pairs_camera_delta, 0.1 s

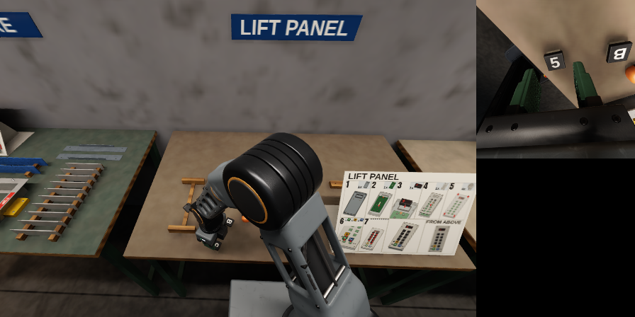R -81 265 700, 0 70 72, 43 -65 63, 46. Base. Camera 758, 0 -70 -72

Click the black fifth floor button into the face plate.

position x=+0 y=+4 z=+4 rotation rx=+0.0 ry=-0.4 rz=-0.3 | base forward=+0 left=+0 turn_left=+0.0
